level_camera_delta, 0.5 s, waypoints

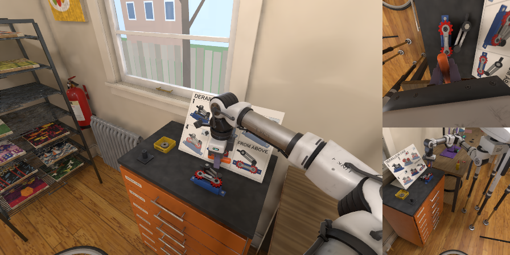R 94 443 454, 0 100 1, 37 -1 93, 15. Base. Head -8 33. Camera 594, 0 55 84, 100 0 0

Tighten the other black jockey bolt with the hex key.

R502500498499366500485 B500500500
